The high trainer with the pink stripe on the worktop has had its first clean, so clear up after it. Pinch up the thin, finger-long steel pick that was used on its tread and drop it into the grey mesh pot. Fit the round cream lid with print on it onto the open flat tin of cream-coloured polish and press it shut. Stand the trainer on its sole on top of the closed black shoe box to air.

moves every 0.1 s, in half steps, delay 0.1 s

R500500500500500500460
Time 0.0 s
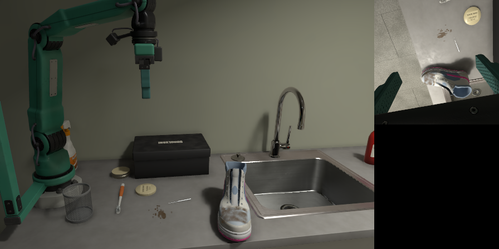C517 R471532427500600500485500599110

R503514503500500500460
R508536510500498500460
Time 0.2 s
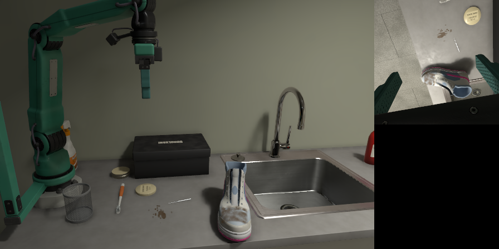C517 R471532427500600500485500599109

R516568518500496500460
R523596526500494500460
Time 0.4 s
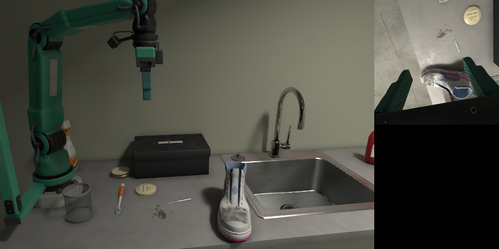C517 R472535428500600500485500599065

R530618531500492500461
R533630534500492500500
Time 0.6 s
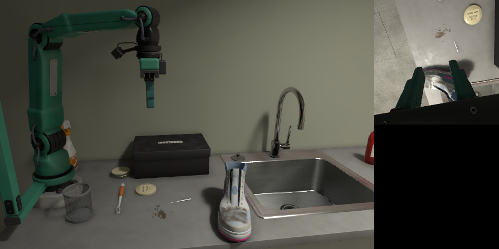C517 R474544430500600500483500599026

R534634537500490500500
R534636537500490500500
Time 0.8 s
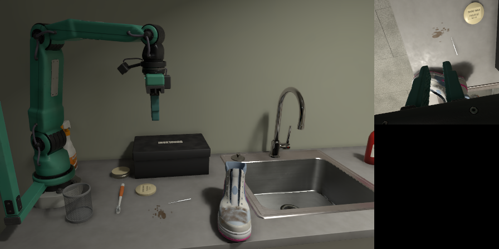C517 R477554433500600500481500598020

R534634537500490500500
R532636536500492500500
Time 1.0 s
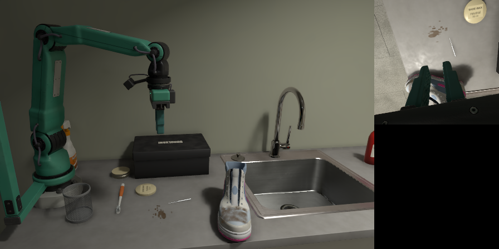C517 R479565436499600500478500598020

R532636536501492498500
R532636536501492498500
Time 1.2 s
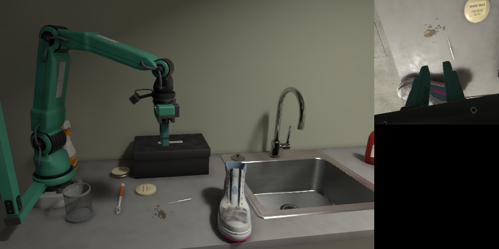C517 R482576439499600500476500597020

R534636537501492498500
R534634537500492500500
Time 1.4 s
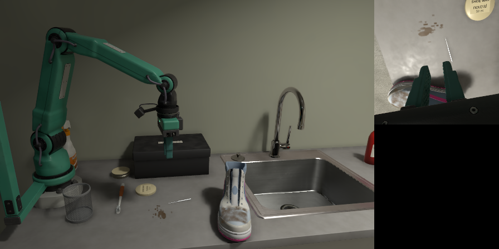C517 R485588442500600500473500596020

R534634537500492500500
R532634536500490500500
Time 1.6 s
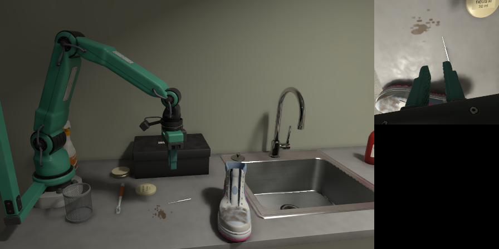C517 R488599445499600500471500596020

R529630533
R523618526501494498500
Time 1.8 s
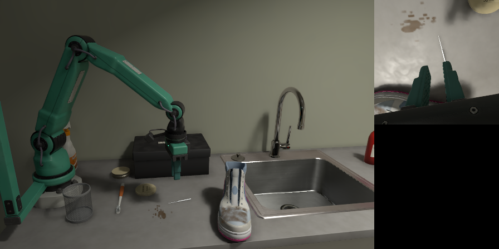C517 R490610448499600500469500595020

R516600518501496498500
R508580510
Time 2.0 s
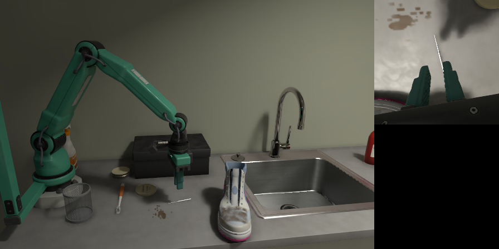C517 R492619450499600500467500595020

R505556504
hold
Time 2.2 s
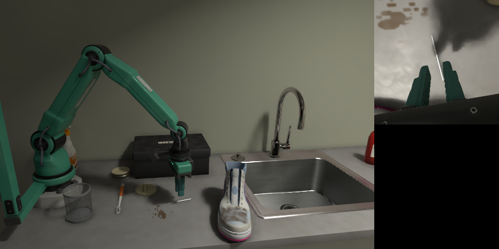C517 R493626451500600500467500594020

hold
hold
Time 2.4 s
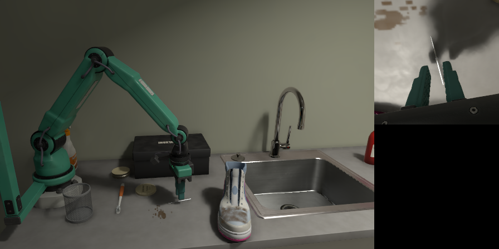C517 R493628451500600500467500594020

R500500500500500500500
hold
R499504502500498500500
R498514504500494500500
R496526505500492500500
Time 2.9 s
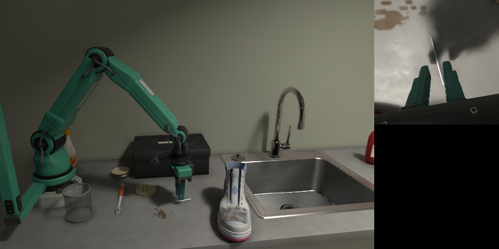C517 R493629451500600500466500594020

R497528503500492500500
R499522502
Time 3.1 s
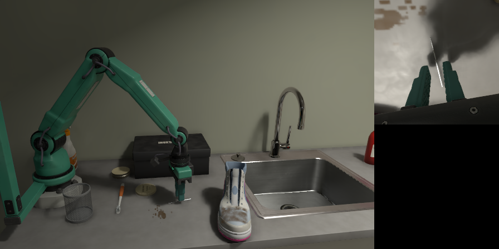C517 R493630451500600500464500593020

R500514500
R502508501
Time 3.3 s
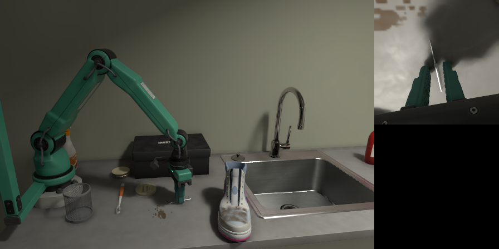C517 R492632451500600500463500593020

hold
R500502500
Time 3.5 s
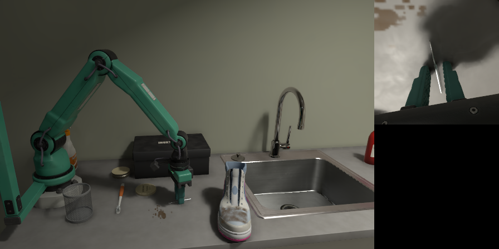C517 R492633451500600500462500593020

R500502500500500500480
hold
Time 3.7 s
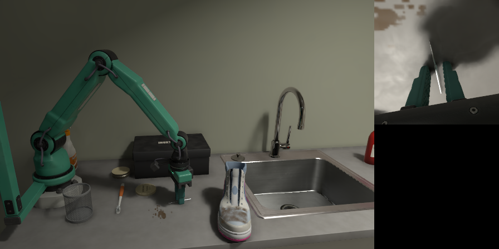C517 R493633451500600500462500593020

hold
hold
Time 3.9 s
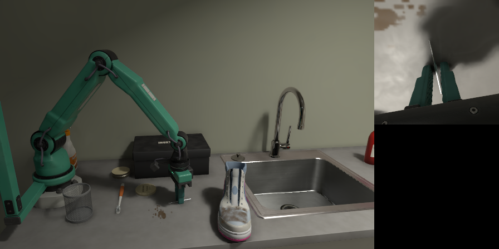C517 R493633451500600500462500593004

hold
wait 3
R498488499500494504500
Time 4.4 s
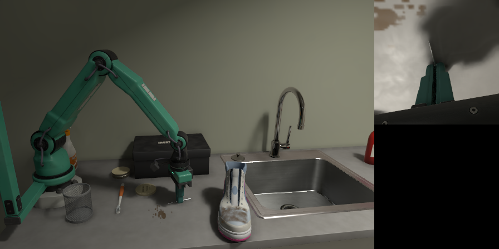C517 R493633451500600500462500593003

R494472499501486507500
R484454497501474512500
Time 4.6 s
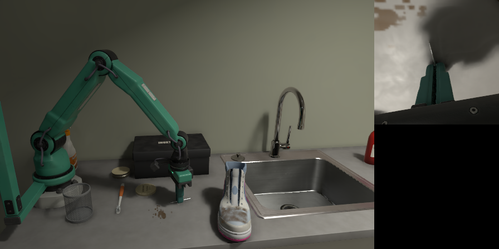C517 R492633451499600500461500592003

R470444493503466517500
R453444488504460520500
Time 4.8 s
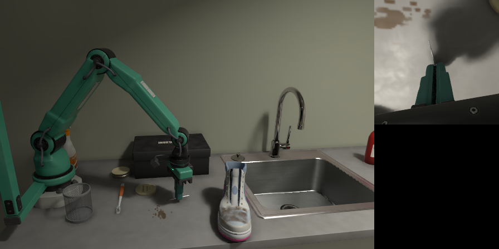C517 R491629451496600500454498589003

R439450484506458520500
R426456480509456519500
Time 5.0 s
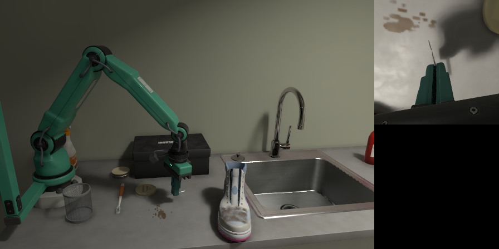C517 R486623450489599501442493581003

R418462478511456520500
R414464477513456519500
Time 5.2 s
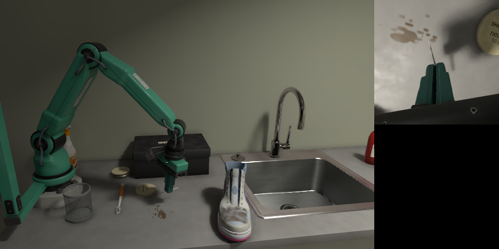C517 R481621448485599502435489575003

R413466479515458520500
R414464477518458519500
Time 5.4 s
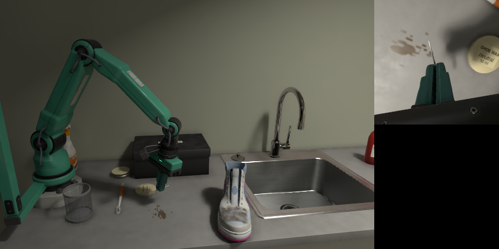C517 R474618446479598503427482566003

R415464479518458519500
R415466479520458518500
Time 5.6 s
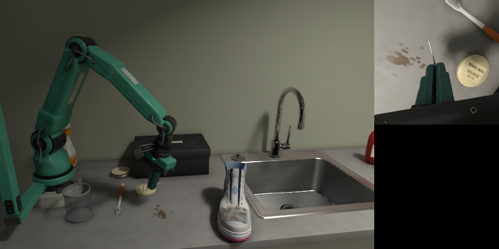C517 R467615444473596505421475556003

R415466479523460517500
R417466480526460516500
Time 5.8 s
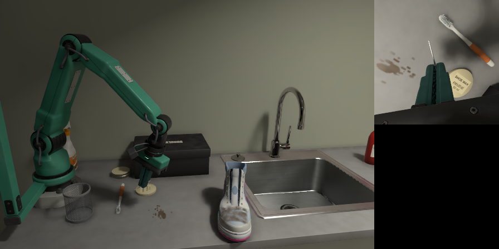C517 R460612442468595507416468545003

R417464480527462514500
R418464483529462513500
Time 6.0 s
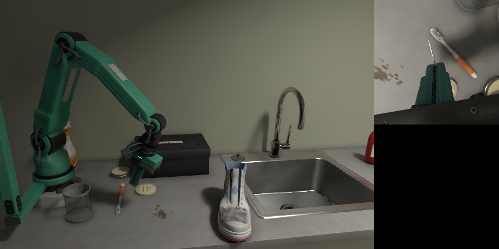C517 R453609440463592510414462533003

R418466483530464511500
R420466484533464508500
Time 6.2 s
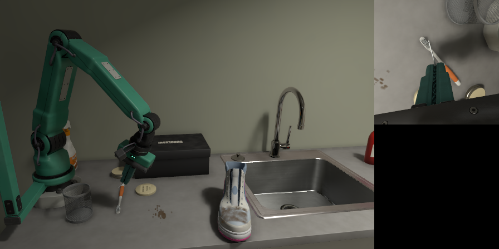C517 R446606438459590513412457520003

R422466483534466507500
R424466483537468506500
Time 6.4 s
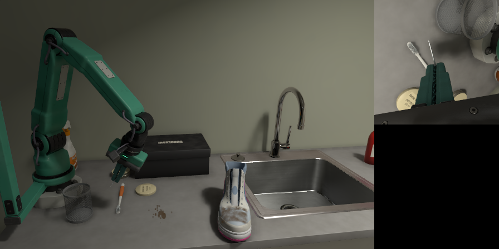C517 R440604437455588517412453507003

R426468484538470504500
R425470486539470500500
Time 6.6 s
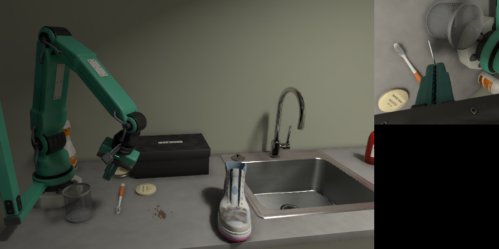C517 R434601435452585522413452495003

R427474487540472498500
R429478488542474495500
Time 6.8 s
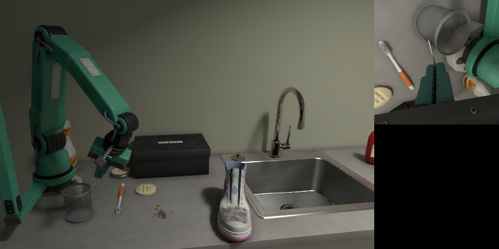C517 R427598434450582528413453482003

R431484487543478493500
R438496487542480490500
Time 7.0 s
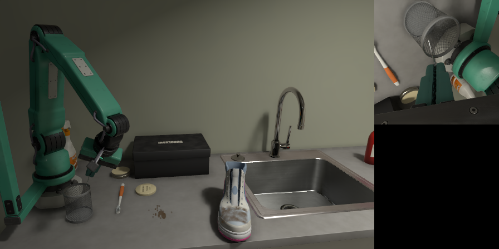C517 R422597432449579534414457471003

R443510490538484489500
R459532493528488491500
